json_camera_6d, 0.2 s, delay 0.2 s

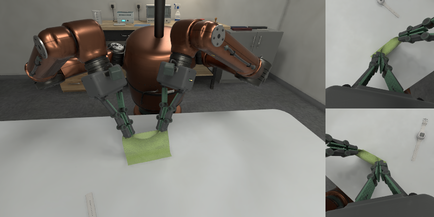R -104 64 506, 32 89 32, -53 45 -72, 2. L 0 49 530, -26 94 23, -78 -34 52, 2. Camera 1201, 1 -84 -54
{"right": {"position": [-0.104, 0.064, 0.506], "rotation": [0.787, -0.063, -0.613, -0.527, 0.448, -0.722], "gripper": 0.002}, "left": {"position": [0.000, 0.049, 0.530], "rotation": [-0.565, 0.046, -0.824, -0.784, -0.339, 0.520], "gripper": 0.002}}

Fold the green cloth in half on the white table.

{"right": {"position": [-0.113, 0.075, 0.554], "rotation": [0.795, -0.053, -0.605, -0.520, 0.456, -0.723], "gripper": 0.005}, "left": {"position": [-0.011, 0.059, 0.577], "rotation": [-0.568, 0.065, -0.821, -0.785, -0.344, 0.516], "gripper": 0.005}}
